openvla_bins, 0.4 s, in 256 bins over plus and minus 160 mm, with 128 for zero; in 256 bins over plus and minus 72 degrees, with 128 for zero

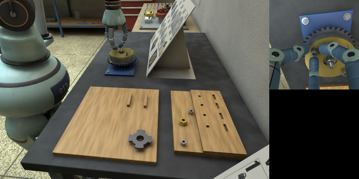R -81 -193 812, 2 83 56, 73 37 -57, 18, tips 0 -17 146, 16 8 147, -15 8 146. Base. Camera 1246, -3 -82 -57

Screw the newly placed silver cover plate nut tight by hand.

128 128 128 126 55 78 34 128 128 128 128 128 128 128 129 128 128 128 128
